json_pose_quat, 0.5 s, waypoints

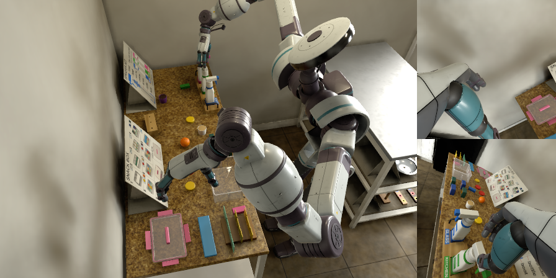R 396 -699 250, 1 -1 -100, 55 83 0, 38, tips 21 28 153, 33 87 154, 9 87 154. L 663 446 635, 0 0 -100, -100 0 0, 119, tips 21 14 152, 30 -130 154, 6 -130 154. Base. Camera 703 981 1398, -12 -67 -73, -98 21 -3
{"right": {"position": [0.396, -0.699, 0.250], "rotation": [0.008, 0.287, 0.958, -0.001], "gripper": 0.038, "thumb": [0.021, 0.028, 0.153], "index": [0.033, 0.087, 0.154], "middle": [0.009, 0.087, 0.154]}, "left": {"position": [0.663, 0.446, 0.635], "rotation": [0.000, -0.707, 0.707, 0.000], "gripper": 0.119, "thumb": [0.021, 0.014, 0.152], "index": [0.030, -0.130, 0.154], "middle": [0.006, -0.130, 0.154]}, "base": [0.000, 0.000, 0.000]}

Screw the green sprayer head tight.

{"right": {"position": [0.396, -0.697, 0.248], "rotation": [-0.001, -0.274, 0.962, 0.000]}, "left": {"position": [0.664, 0.447, 0.634], "rotation": [0.000, -0.707, 0.707, 0.001]}}
